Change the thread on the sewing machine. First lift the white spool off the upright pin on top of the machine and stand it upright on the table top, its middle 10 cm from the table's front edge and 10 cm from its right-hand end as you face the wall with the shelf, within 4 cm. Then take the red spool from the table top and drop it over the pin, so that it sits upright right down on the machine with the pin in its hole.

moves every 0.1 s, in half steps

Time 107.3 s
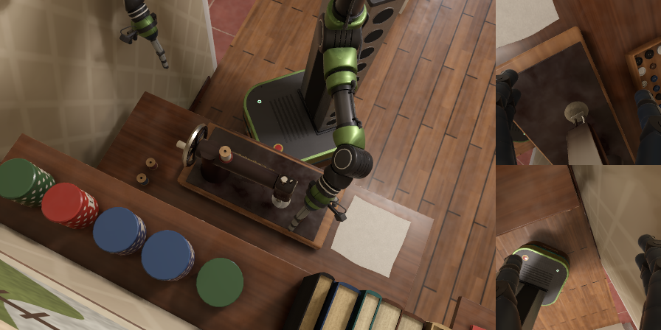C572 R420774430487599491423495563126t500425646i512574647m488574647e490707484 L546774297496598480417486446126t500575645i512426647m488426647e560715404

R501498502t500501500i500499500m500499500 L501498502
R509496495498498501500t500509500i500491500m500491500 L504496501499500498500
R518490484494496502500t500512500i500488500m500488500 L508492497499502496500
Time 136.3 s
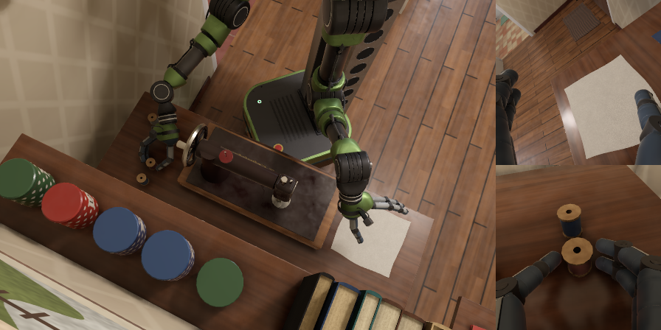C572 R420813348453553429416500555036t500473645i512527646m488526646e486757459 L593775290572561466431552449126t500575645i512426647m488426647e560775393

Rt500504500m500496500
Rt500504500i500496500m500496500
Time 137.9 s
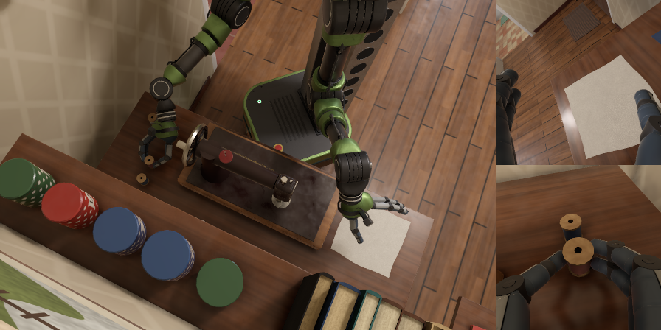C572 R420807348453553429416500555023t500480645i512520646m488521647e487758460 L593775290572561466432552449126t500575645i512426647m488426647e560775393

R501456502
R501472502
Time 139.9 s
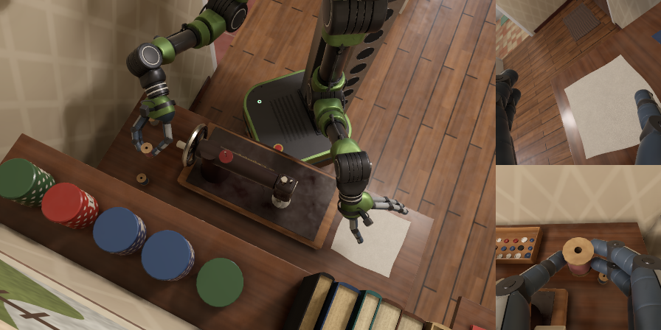C572 R433752338471554421406499534023t500480645i512520646m488521647e484752452 L593775290572561466432552449126t500575645i512426647m488426647e560775393

R581396483500478500500
R604420488500476500500
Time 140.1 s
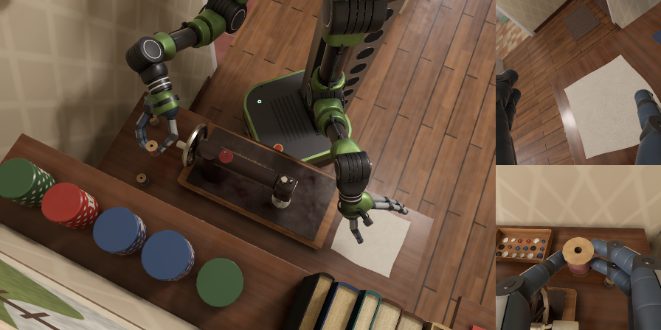C572 R440744337475554419404499528023t500480645i512520646m488521647e484750449 L593775290572561466432552449126t500575645i512426647m488426647e560775393

R620444493500476500500
R632468498502478499500
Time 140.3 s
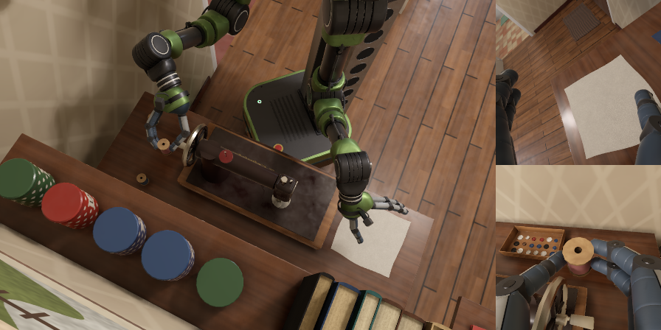C572 R450739336481554418402499522023t500480645i512520646m488521647e486750448 L593775290572561466432552449126t500575645i512426647m488426647e560775393

R637486500502478499500
R633496501501478502500
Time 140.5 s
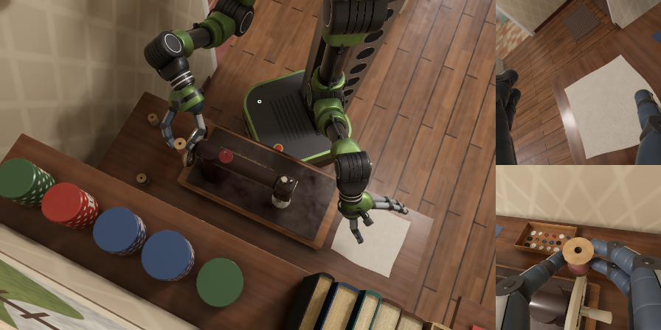C572 R461738336485555418401499517023t500480645i512520646m488521647e490751448 L593775290572561466432552449126t500575645i512426647m488426647e560775393

R625506502500480500500
R615510503500484500500
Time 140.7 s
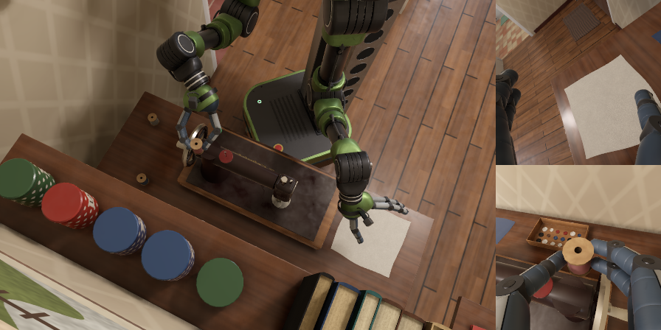C572 R470739336490555417401498511023t500480645i512520646m488521647e493753448 L593775290572561466432552449126t500575645i512426647m488426647e560775393

R604516503500488500500 L501498502
R587516502500492500500
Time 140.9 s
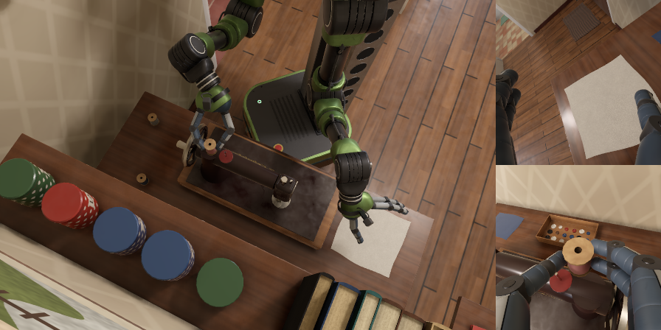C572 R479740336492555417400498508023t500480645i512520646m488521647e497755449 L593775290572561466432552449126t500575645i512426647m488426647e560775393

R568514502500494500500
R543508502t500507498i500493498m500492498
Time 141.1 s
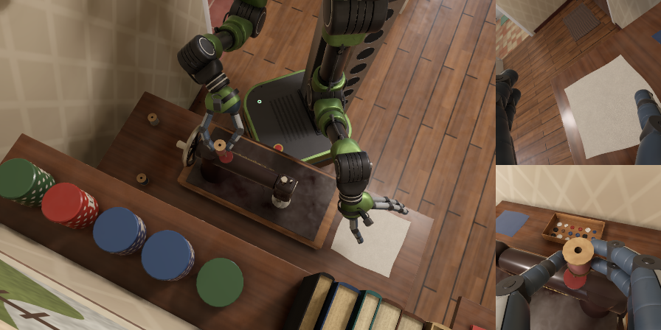C572 R484742336493555417400498507023t500480645i512520646m488521647e500757450 L593775290572561466431552449126t500575645i512426647m488426647e560775393

hold
hold
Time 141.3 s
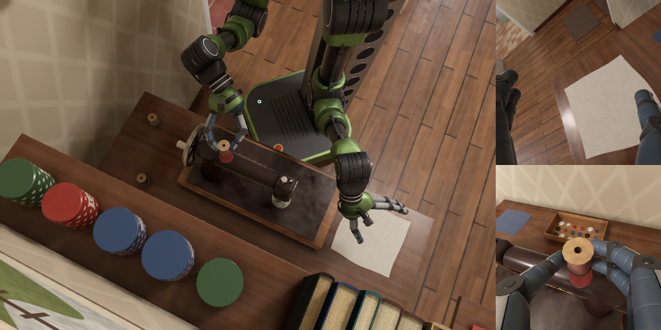C572 R486742336494555417400498506023t500480645i512520646m488521646e501757450 L593775290572561466431552449126t500575645i512426647m488426647e560775393

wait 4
R501498504
hold
hold
R501500504
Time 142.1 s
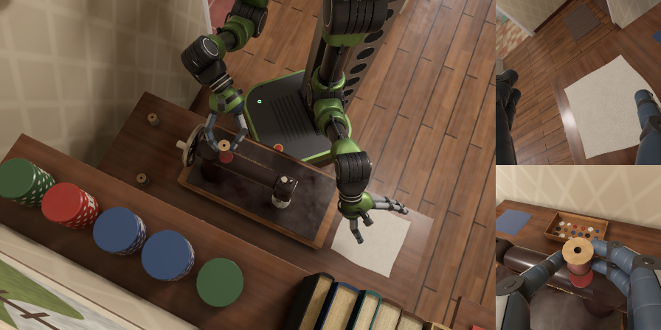C572 R486742336494555417400498506023t500480645i512520646m488521646e501758450 L593775290572561466431552449126t500575645i512426647m488426647e560775393

R501504504
R501508504
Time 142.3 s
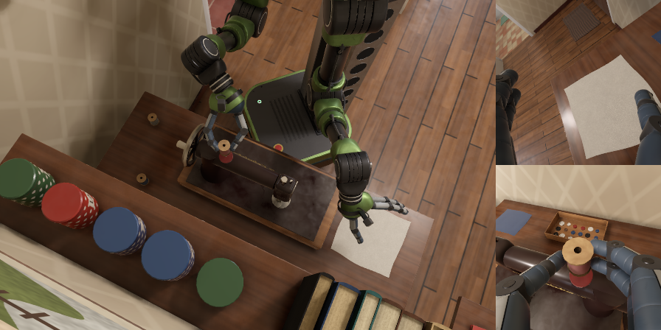C572 R486742336494555417400498506023t500480645i512520646m488521646e501758450 L593775290572561466431552449126t500575645i512426647m488426647e560775393

R501512504
R501514504
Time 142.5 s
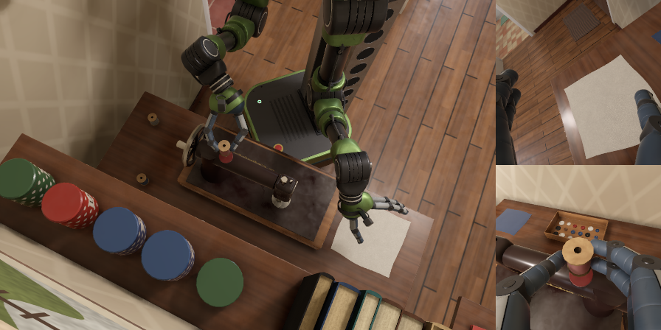C572 R486743336494555417400498506023t500480645i512520646m488521646e501758451 L593775290572561466431552449126t500575645i512426647m488426647e560775393

R501514504
R501514504
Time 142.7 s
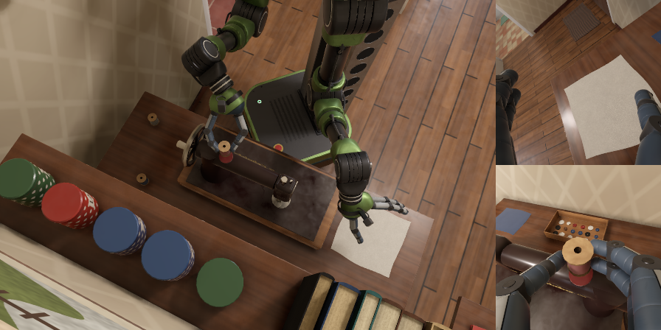C572 R486744336494555417400498506023t500480645i512520646m488521646e501758451 L593775290572561466431552449126t500575645i512426647m488426647e560775393

R501514502
R501514502
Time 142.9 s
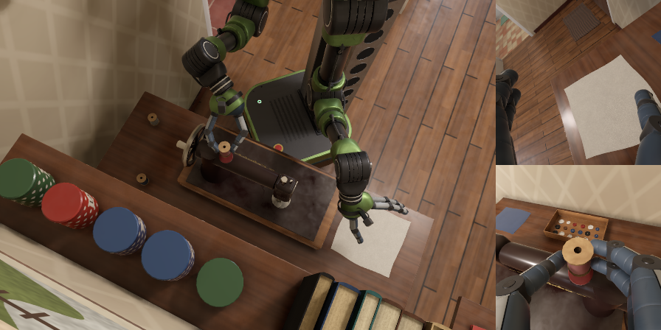C572 R486746336494555417400498506023t500480645i512520646m488521646e502759452 L593775290572561466431552449126t500575645i512426647m488426647e560775393

R501514502
R503514503
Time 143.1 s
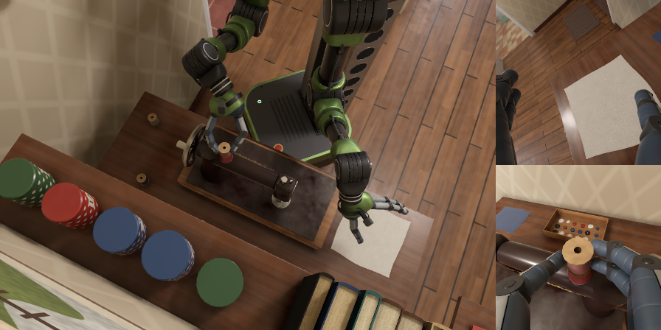C572 R486747336494555417400498506023t500480645i512520646m488521646e502759452 L593775290572561466431552449126t500575645i512426647m488426647e560775393

R503514503
R503514503
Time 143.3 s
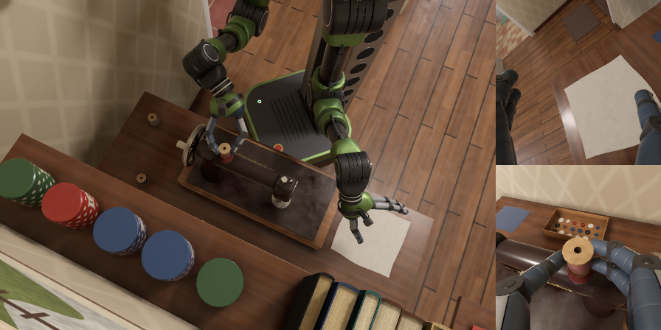C572 R486748336494555417400498506023t500480645i512520646m488521646e502759453 L593775290572561466431552449126t500575645i512426647m488426647e560775393

R501514502
R501514502
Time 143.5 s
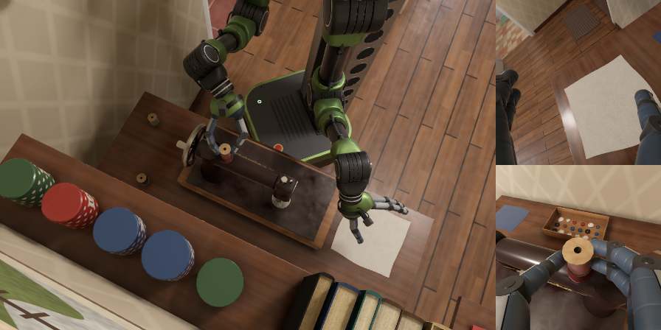C572 R486749336494555417400498506023t500480645i512520646m488521646e502760453 L593775290572561466431552449126t500575645i512426647m488426647e560775393

R501514502
R501514504
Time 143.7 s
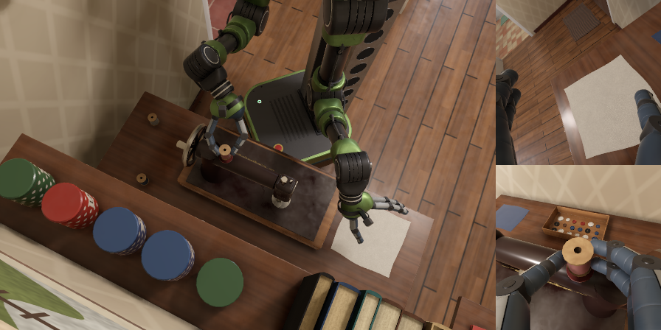C572 R486751336494555417400498506023t500480645i512520646m488521646e503760454 L593775290572561466431552449126t500575645i512426647m488426647e560775393

R501514504
R501512504
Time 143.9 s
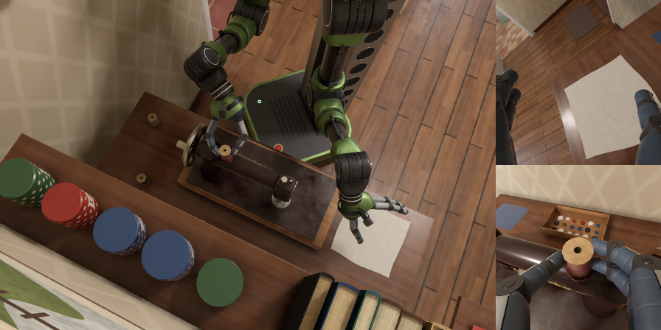C572 R486752336494555417400498506023t500480645i512520646m488521646e503760454 L593775290572561466431552449126t500575645i512426647m488426647e560775393

hold
hold
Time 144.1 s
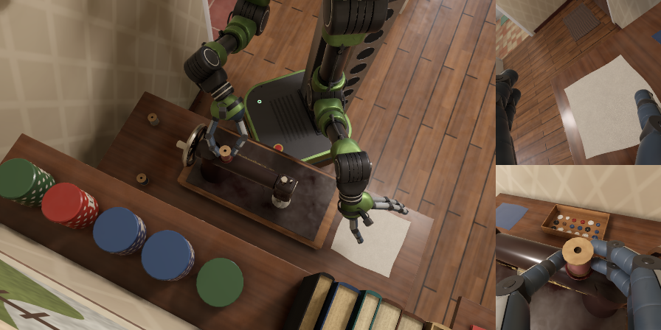C572 R486753336494555417400498506023t500480645i512520646m488521646e503761455 L593775290572561466431552449126t500575645i512426647m488426647e560775393

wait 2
Rt500504499i500496499m500495499
Rt500501500i500499500m500499500
Rt500499500i500501500m500501500
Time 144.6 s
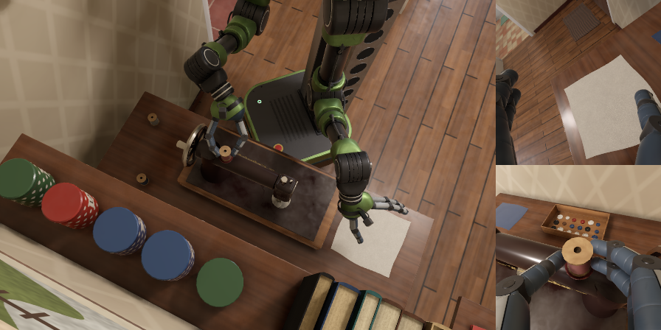C572 R486753336494555417400498506025t500478646i512521646m488521647e503761455 L593775290572561466431552449126t500575645i512426647m488426647e560775393

Rt500498500i500503500m500503500
Rt500496500i500504500m500504500
Rt500492500i500507500m500507500
